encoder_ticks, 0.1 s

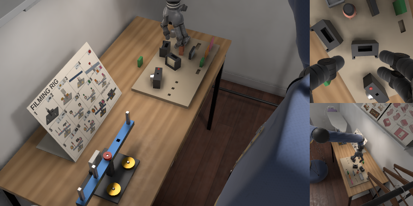R joints 116 49 -132 90 -71 17 -41, 798 -492 171, -4 -1 -100, -98 20 4, 56, tips 0 -40 177, 15 39 178, -15 39 178. Torso joints 714. Base. Camera 21 590 1156, 43 -52 -73, -77 -64 0
3371,2609,548,3077,1244,2245,1584,56,0,-40,177,15,39,178,-15,39,178,714,0,0,2048

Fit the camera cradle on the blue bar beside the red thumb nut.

3366,2623,539,3036,1253,2244,1432,56,0,-39,176,15,39,178,-15,39,178,715,0,0,2048
